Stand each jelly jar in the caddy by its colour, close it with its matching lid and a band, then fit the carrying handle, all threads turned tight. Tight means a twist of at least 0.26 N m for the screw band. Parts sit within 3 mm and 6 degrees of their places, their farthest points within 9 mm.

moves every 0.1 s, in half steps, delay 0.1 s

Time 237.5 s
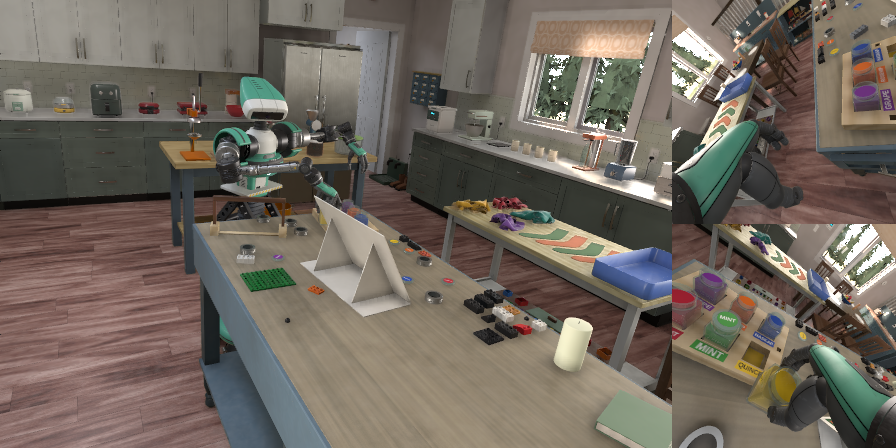C520 R504664734499600500598500520050t515514624i524579625m506579625r490543556l478542551e397630740 L537646855500600500417500556065t515493624i524414626m506413625r490459566l479461560e500620950

R575516567498482499500t503532492i499486498
R557522550498488499500t502531493m499485496
R537520532498494499500t502530493i499487498m499486496
R515514513501498498500t502529494
Rt502527494i499488498m500487497
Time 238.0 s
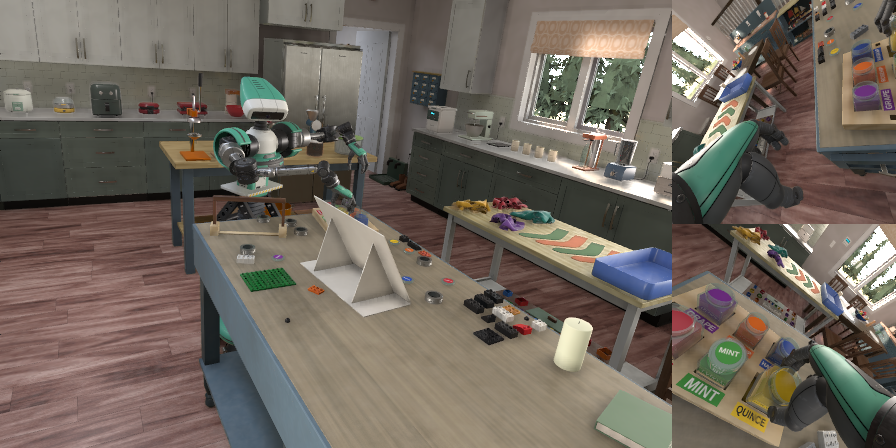C520 R519669747500600500595500531050t515514624i524579625m506579625r490543556l478542551e414632746 L537646855500600500417500556065t515493624i524414626m506413625r490459566l479461560e500620950

hold
R497496501500500500500
hold
R499500502
R499506502500502500500
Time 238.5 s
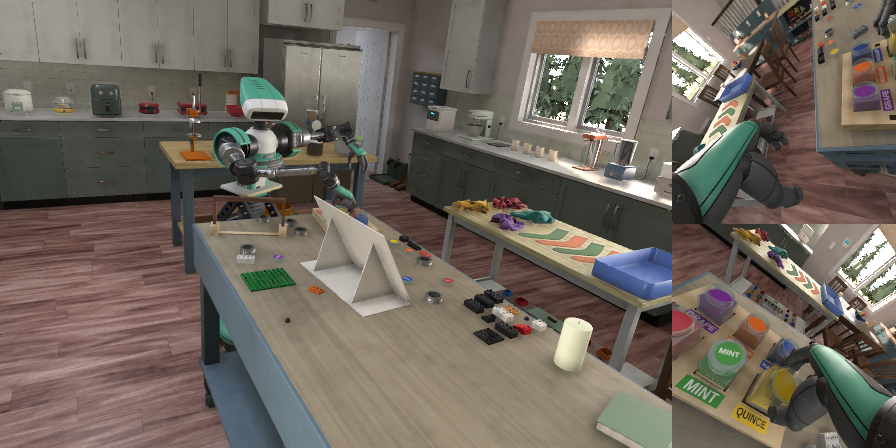C520 R519670747500600500595500531050t515514624i524579625m506579626r490543556l478542551e414632746 L537646855500600500417500556065t515493624i524414626m506413625r490459566l479461560e500620950

R499508502
R499508502
R500508500
R500508500
R499508502
